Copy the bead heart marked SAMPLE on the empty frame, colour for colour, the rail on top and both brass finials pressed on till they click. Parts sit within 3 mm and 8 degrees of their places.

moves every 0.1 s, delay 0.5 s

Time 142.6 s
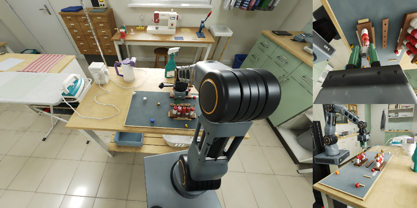C550 R531631364500600499506500600022e535539289

R500516500
R500520500
R500519500
R500514501
R500508500
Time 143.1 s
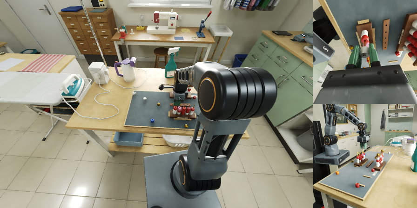C550 R531635364500600499506501600022e535540291

hold
hold
hold
R500500500500500500522
hold
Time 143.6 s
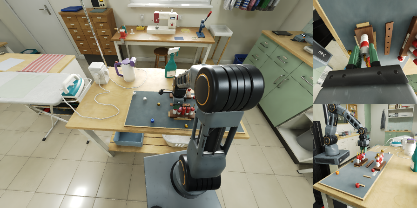C550 R531644364500600499506501600022e535541296

hold
hold
hold
hold
R500496500
R501481500
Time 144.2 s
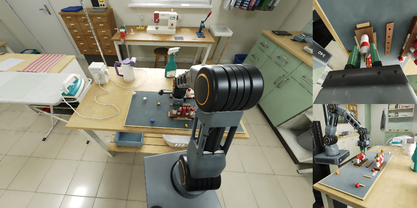C550 R531644363500600500506500600036e535541296

R503466501
R513464504
R527472509
R542485514
R553497517
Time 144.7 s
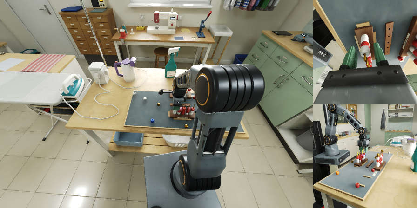C550 R531643363500600499506501600044e535541296

R557506519
R557512519
R557515518
R557517518
R556519518
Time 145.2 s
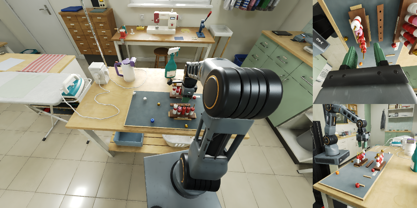C550 R548628370499600500506500600044e540540293

R556521518
R556522518
R555523518
R554524518
R553525518
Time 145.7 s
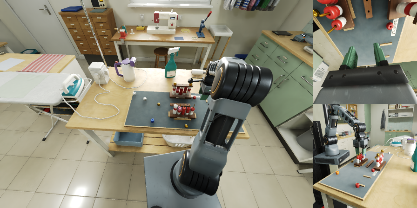C550 R577636379499600499506501600044e549546305

R551525517
R548525515
R538521512
R526516509
R514510506
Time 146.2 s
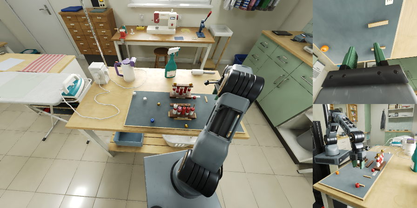C550 R610649390499600499506501600044e569567322

R506507503
R503504501
hold
hold
hold
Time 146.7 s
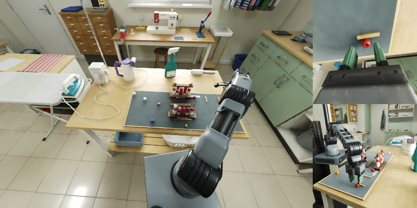C550 R627659395499600499506501600044e579585328

R500508500
R500516500
R500516500
R499510500
R499505500
hold
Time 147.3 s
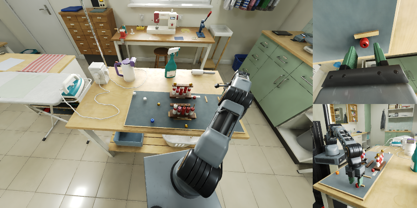C550 R628660395499600500506500600044e580588329

hold
hold
R500499500500500500460
R500500500500500500460
R500500500500500500460
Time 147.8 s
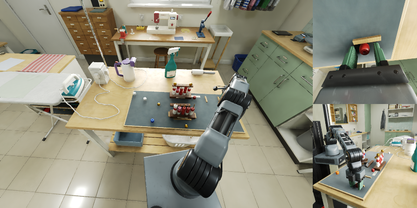C550 R628666395499600500506500600044e581590330

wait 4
R500500500500500500460
R500500500500500500467
hold
hold
hold
R500490500
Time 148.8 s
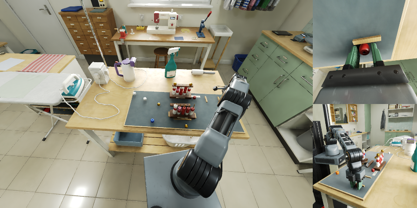C550 R628666395499600500506501600028e581590330

R500472500
R491459497
R476456492
R462461487
R453469483
R448476480
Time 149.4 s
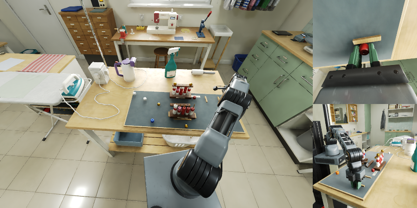C550 R628665395499600500506501600022e581590329

R445481479
R444485480
R443488480
R443490479
R442492479
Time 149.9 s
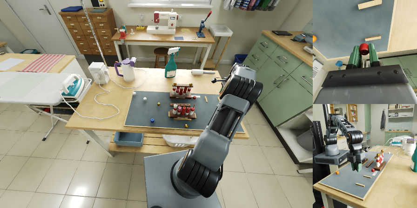C550 R613644390500600500506500600022e570567322

R442493479
R442495479
R443497479
R445498481
R453500483
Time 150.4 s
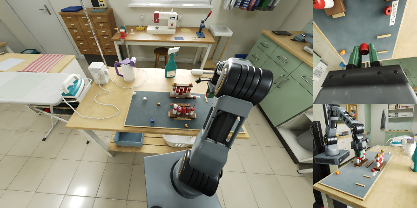C550 R583635379500600500506500600022e553548307

R465502487
R477503492
R488503496
R494502499
R498501500
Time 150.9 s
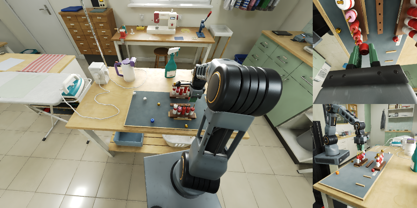C550 R552632367500600500506500600022e540540293

hold
R500501500
hold
hold
hold
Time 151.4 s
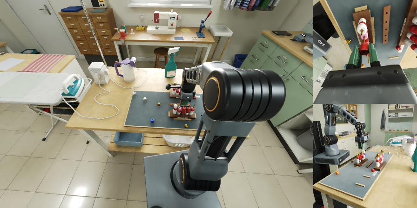C550 R540633363500600499506501600022e537539290

R500503500
R500507500
R500510500
R500511500
R500513500
R500515500
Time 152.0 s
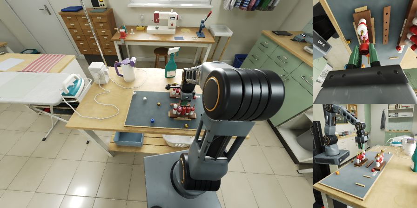C550 R540633363500600499506501600022e537539290

R500514500
R500511500
R500506500
hold
hold
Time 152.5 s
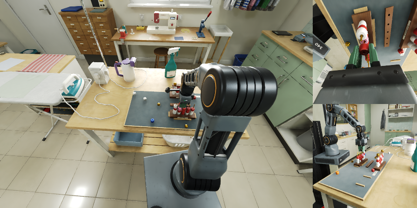C550 R540640363500600499506501600022e538540293

R500500500500500500522
R500500500
hold
hold
hold
hold
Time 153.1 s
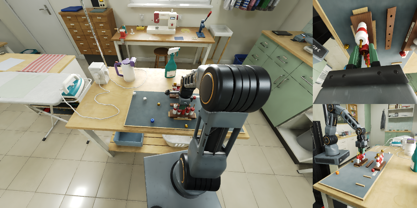C550 R540644363500600499506501600022e538541296

R500497500
R500481500
R498465501
R489464505
R478472512
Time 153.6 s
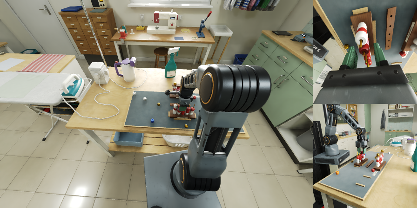C550 R540644363500600499506501600044e538541296

R465488521
R454503527
R450515529
R450522528
R451525527
